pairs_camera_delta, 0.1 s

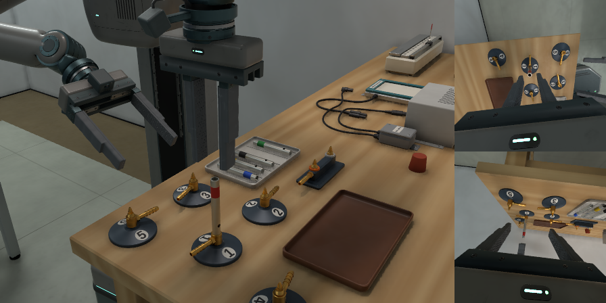R -141 -6 750, 66 69 -28, 65 -35 67, 104. L -19 5 610, 2 89 46, -83 -24 50, 36. Camera 446, -1 -89 -45

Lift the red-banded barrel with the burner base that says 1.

R: position x=+0 y=+0 z=+0 | L: position x=+1 y=+14 z=+7
